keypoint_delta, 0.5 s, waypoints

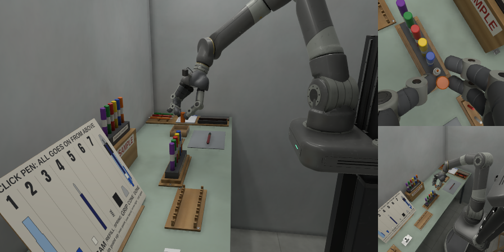R -21 317 1110, -37 87 -33, -76 -8 65, 14, tips 0 -18 176, 30 13 177, 0 19 178, -30 101 173. Base. Camera 522, 0 32 95, 100 1 0

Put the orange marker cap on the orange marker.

R496515501498498503517500483t500503499i500500500m500494498r500499501 B500500500
